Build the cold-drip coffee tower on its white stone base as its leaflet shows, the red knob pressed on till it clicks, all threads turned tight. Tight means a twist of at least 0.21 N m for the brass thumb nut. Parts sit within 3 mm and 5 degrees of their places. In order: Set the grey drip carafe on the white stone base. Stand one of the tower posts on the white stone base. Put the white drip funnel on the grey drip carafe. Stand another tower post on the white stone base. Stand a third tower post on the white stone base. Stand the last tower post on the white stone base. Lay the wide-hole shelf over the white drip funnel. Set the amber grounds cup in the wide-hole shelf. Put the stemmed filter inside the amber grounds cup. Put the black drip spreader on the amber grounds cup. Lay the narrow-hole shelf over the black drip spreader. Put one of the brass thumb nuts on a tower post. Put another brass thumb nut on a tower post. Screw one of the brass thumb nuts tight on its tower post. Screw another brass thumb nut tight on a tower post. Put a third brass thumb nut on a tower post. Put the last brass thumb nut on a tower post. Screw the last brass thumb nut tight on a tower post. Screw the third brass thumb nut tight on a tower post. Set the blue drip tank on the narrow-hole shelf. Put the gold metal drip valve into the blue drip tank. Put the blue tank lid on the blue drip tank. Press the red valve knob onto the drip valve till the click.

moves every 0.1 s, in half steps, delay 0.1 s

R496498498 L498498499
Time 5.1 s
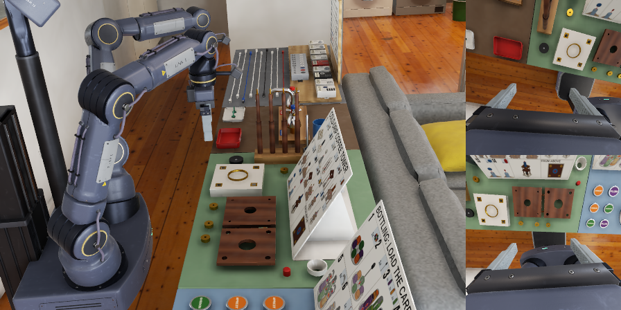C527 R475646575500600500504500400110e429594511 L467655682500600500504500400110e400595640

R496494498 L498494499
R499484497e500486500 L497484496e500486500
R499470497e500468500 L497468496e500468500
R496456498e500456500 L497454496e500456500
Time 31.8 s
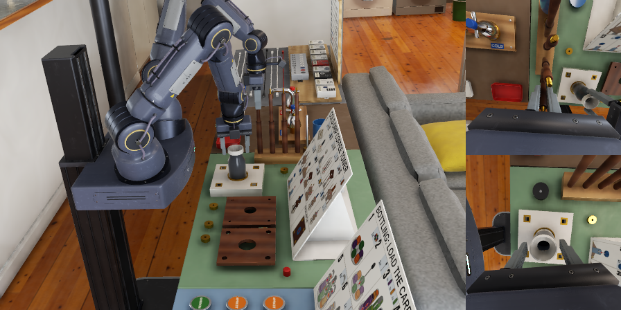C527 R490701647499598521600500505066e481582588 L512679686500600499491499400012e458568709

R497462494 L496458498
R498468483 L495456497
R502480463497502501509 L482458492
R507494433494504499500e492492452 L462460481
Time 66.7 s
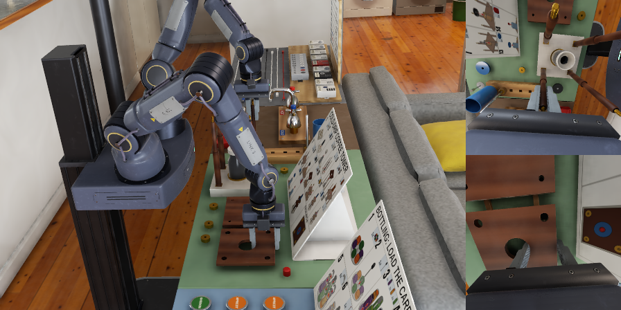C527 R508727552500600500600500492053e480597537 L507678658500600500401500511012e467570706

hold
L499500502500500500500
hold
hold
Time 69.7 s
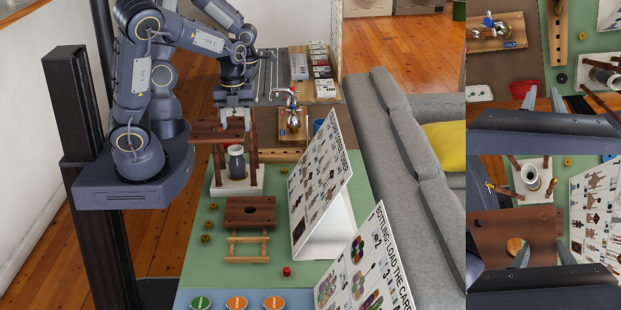C527 R492659604500600500600500491053e444564553 L506678705500600500476500403027e448566712

R480474606
R483488609
R488502608502500501500 L498498499
R492510605
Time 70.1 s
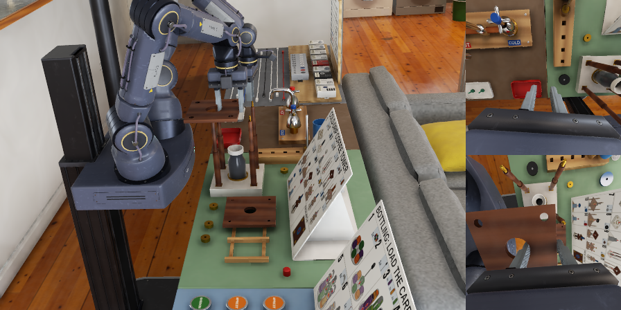C527 R489654626500600499599500490053e452564562 L506678707500600500478500402027e449566712

R496512598
R500510578
R502506554
R500500525
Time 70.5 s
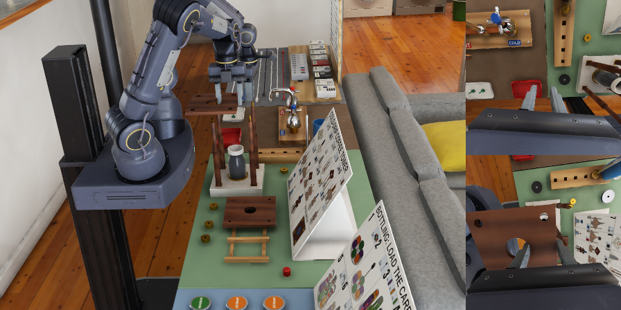C527 R489657644500600499599500489053e463567576 L506678707500600500478500402027e449566712

hold
hold
hold
hold
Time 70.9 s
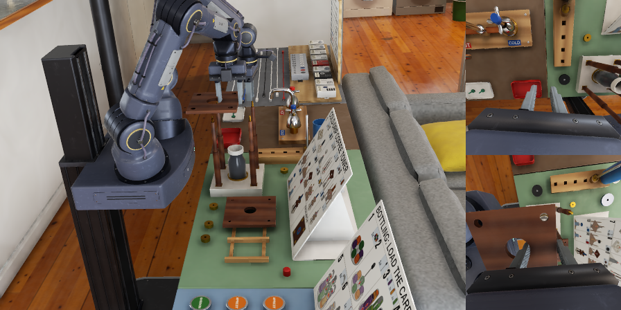C527 R489657647500600500599500490053e464568579 L506678707500600500478500402027e449566712

hold
hold
R497498496 L497498496
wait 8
R514500496
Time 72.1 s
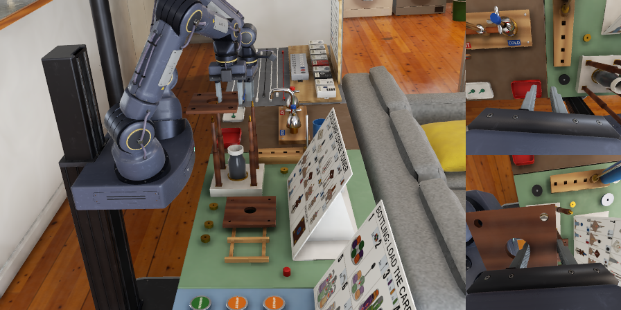C527 R489657646500600500599500490053e464568578 L506678707500600500478500402027e449566712

R531502494e520514497
R548504492 L499498497
R553506491
R548504492500502500500
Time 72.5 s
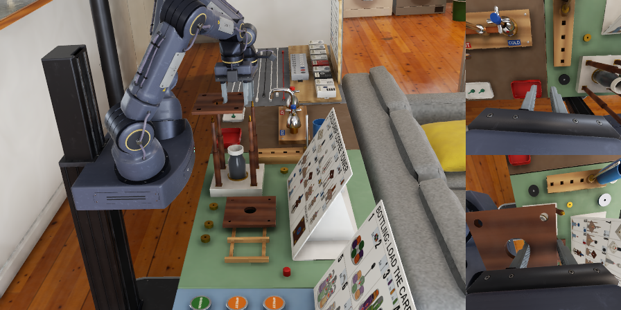C527 R495658646500600500599500490053e467570578 L506678707500600500478500402027e448566712

R538506493
R520516497
R504528497
R497532496
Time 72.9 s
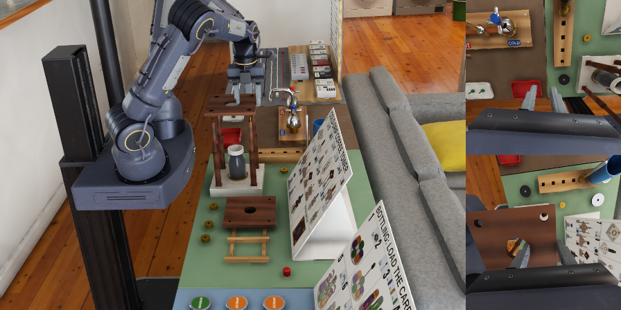C527 R503660645500600500599500489053e471573579 L506678707500600500478500402027e448566712

R496528498
R498524499
R498518499
R497510496
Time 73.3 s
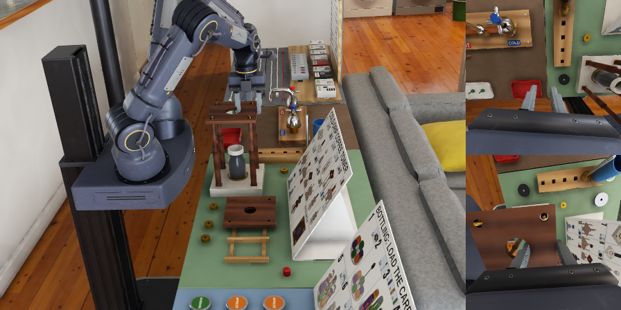C527 R503667645500600500599500489053e473574581 L506678707500600500478500402027e448566712

hold
hold
hold
R498512499
R498528499
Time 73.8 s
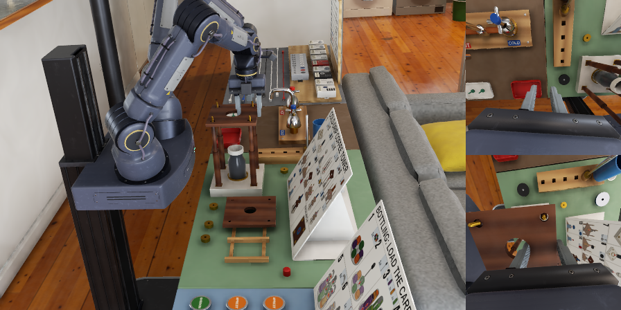C527 R503668645500600500599500489053e474575581 L506678707500600500478500402027e448566712

R496540498
R496540498
R496542498
R498542499
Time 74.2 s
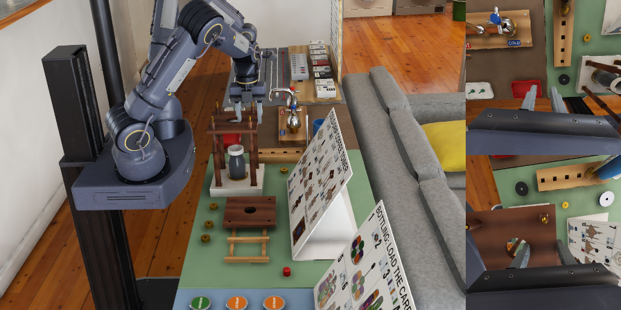C527 R503675645500600500599500489053e476577583 L506678707500600500478500402027e448566712

R498540499
R496540498
R496542498
R498540499
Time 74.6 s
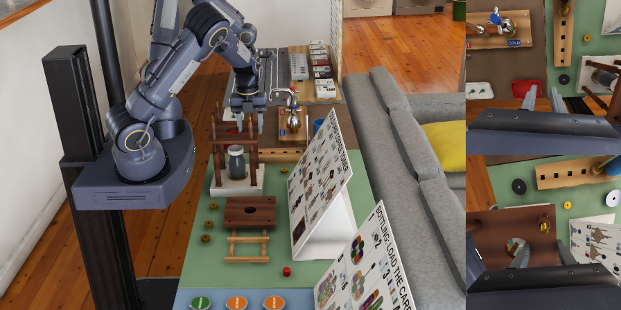C527 R503684645500600500599500489053e479580586 L506678707500600500478500402027e448566712

R498534499
R497522496
R496512498
hold
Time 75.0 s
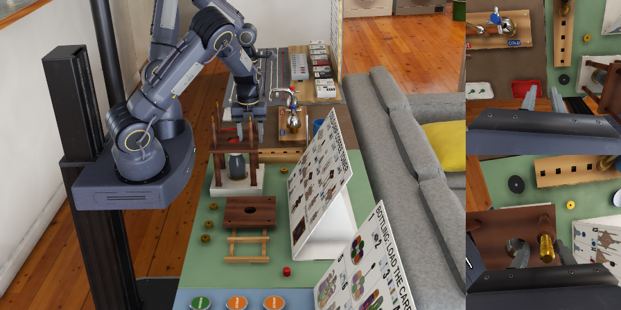C527 R503692645500600500599500489053e482583588 L506678707500600500478500402027e448566712

hold
hold
R499502497500500500517
hold
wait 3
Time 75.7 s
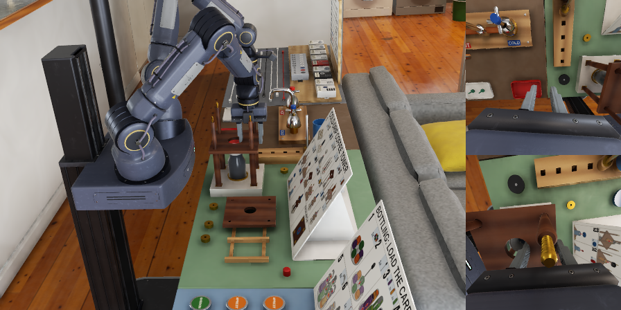C527 R503692645500600500599500489053e482583588 L506678707500600500478500402027e448566712

hold
hold
hold
R496486498
R498468499
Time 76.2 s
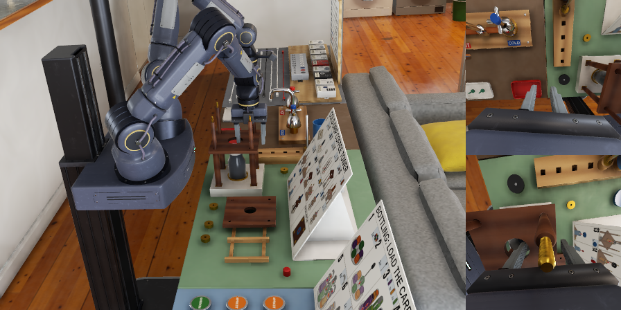C527 R503693645500600500599500489070e483583589 L506678707500600500478500402027e448566712

R498442499
R498422499
R500406491500510500500
R506400481498528499500
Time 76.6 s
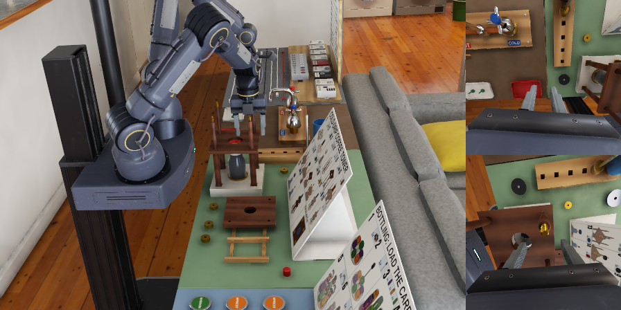C527 R503682645500600500599500489070e479579585 L506678707500600500478500402027e448566712

R519406462496550498500
R529412443496568498500
R537424425496578498500
R544434412495580497500
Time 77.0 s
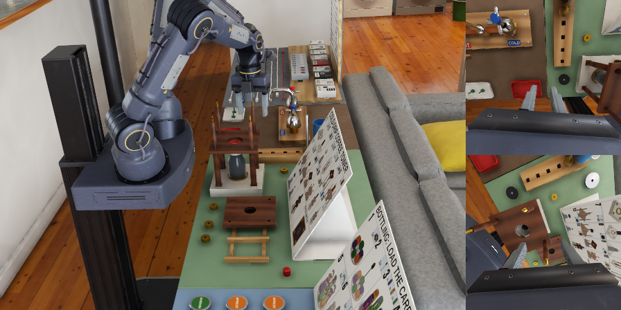C527 R507663638501600498591498459070e469571578 L506678707500600500478500402027e448566712

R548446405494576499500
R551458400494570499500
R551468400496564498500
R550472397496560498500
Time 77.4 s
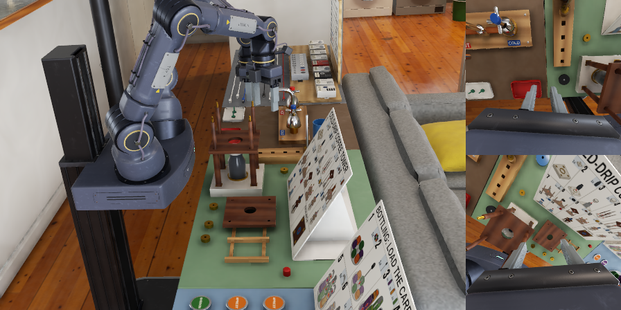C527 R517652620500600494557495418070e463568572 L506678707500600500478500402027e448566712

R551476396496558498500
R549480395496554498500
R548486396496552498500e510510474
R547488394497552496500
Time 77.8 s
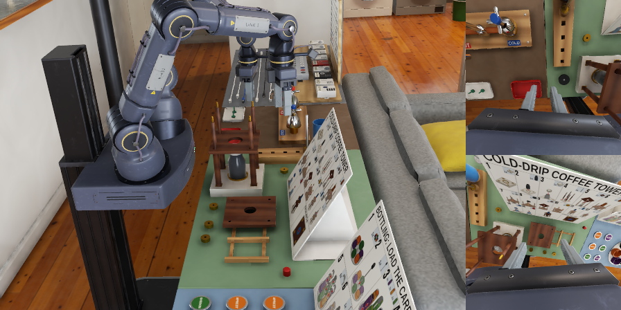C527 R528647599498600492518493402070e462568567 L506678707500600500478500402027e448566712

R548492392499554497500
R547494394499556497500
R544500396498558499500
R543504393499560497500
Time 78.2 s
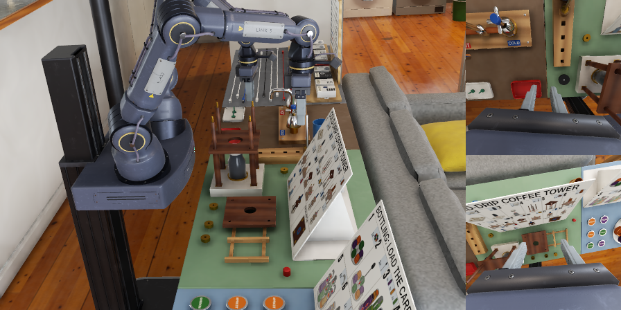C527 R538645577497600493480492402070e465571562 L506678706500600500478500402027e448566712

R543510393499564497500
R541516392500572496500
R541526397500576496500
R537534399500580496500
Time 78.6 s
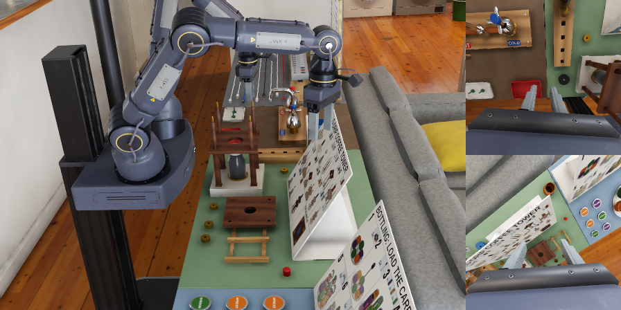C527 R548647555495600494438492422070e473577559 L506678706500600500478500402027e448566712

R536548406500584496500
R535562412501590494500
R534578423501590494500
R529586439501580494500
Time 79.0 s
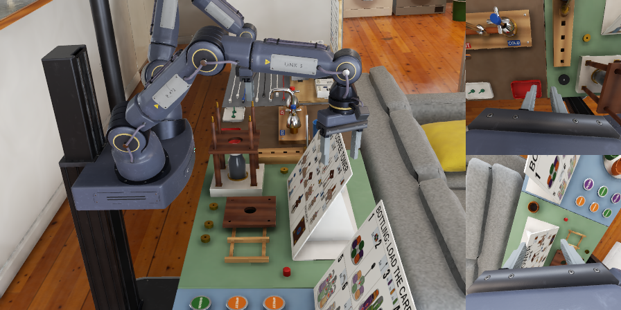C527 R556657536495600498404495472070e482588554 L506678706500600500478500402027e448566712

R527600451500572496500
R524604465498562495500
R522608476498548495500
R520612484500538496500
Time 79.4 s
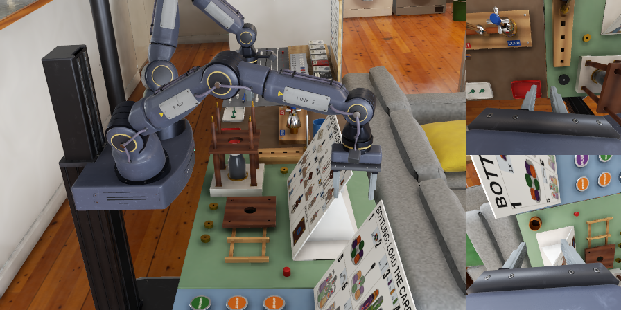C527 R562677525498600500403498524070e491601550 L506678706500600500478500402027e448566712

R519610490499528497500
R518606496499518497500
R515588502499510497500
R511570501
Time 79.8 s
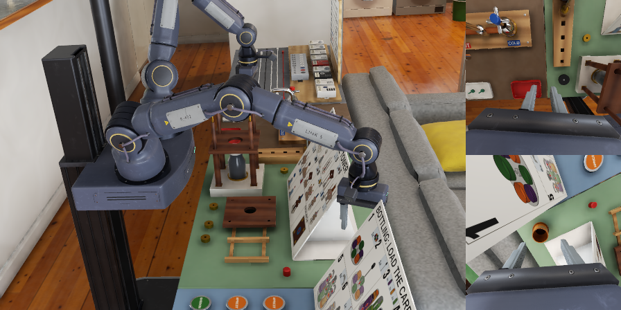C527 R566699523499600500410499544070e497615549 L506678706500600500478500402027e448566712

R508538502
R501516503
R499502502
hold
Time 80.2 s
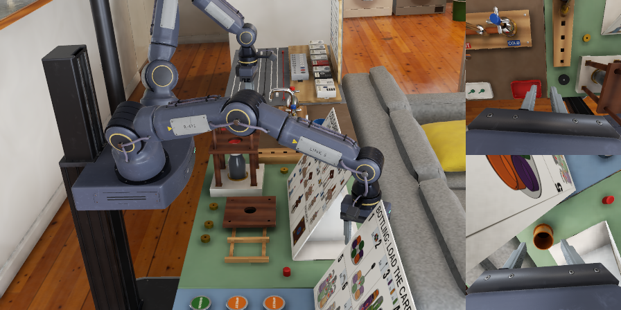C527 R568710523500600500411500546070e499623549 L506678706500600500478500402027e448566712

hold
R497510501
R496522500
R496532498
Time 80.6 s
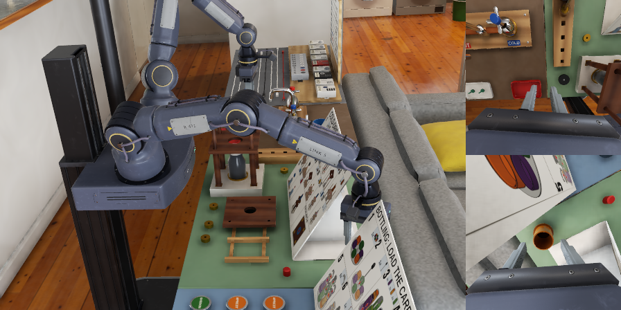C527 R568710523500600500411500546070e499624549 L506678706500600500478500402027e448566712

R498534499
R498530499
R497524501
R497512501
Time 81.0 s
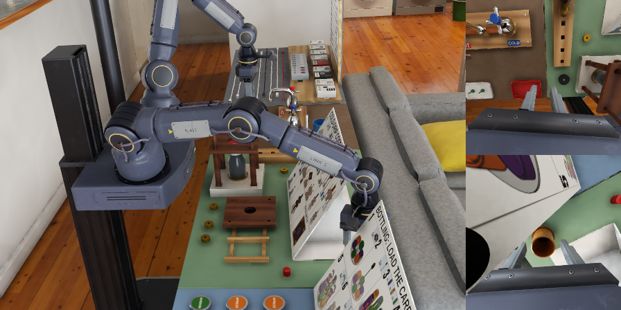C527 R568717523500600500411500546070e500629548 L506678706500600500478500402027e448566712

hold
hold
R498498499500500500467
hold
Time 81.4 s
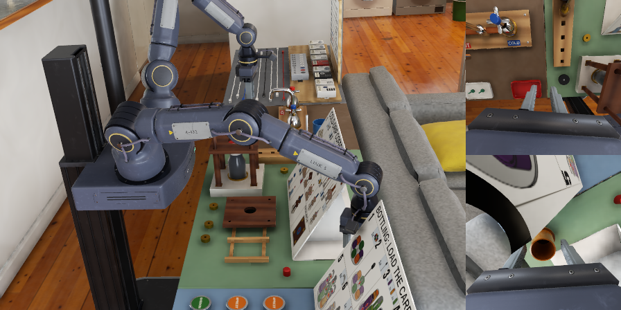C527 R568719523500600500411500546070e500630548 L506678706500600500478500402027e448566712

hold
hold
hold
hold
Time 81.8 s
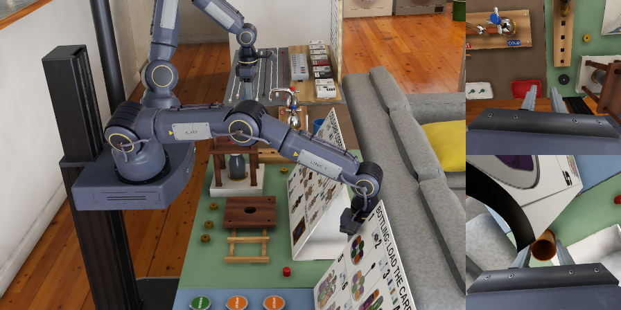C527 R568719523500600500411500546047e500630548 L506678706500600500478500402027e448566712

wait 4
R498496504
hold
hold
hold
R497478501 L511492497500500500508
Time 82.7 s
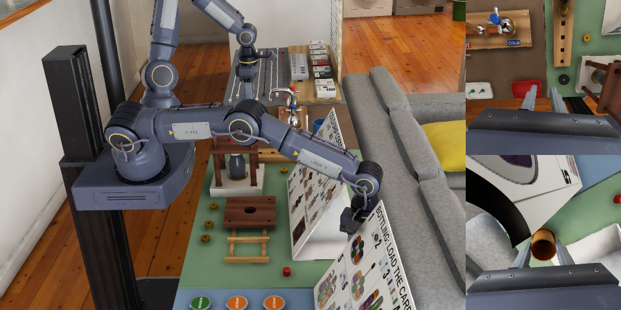C527 R568719523500600500411500546047e500630548 L506678706500600500478500402027e448566712

R497454501 L526488494
R497422501 L552488488
R495400502500498500500 L574494482
R490386501500494500500 L593498476
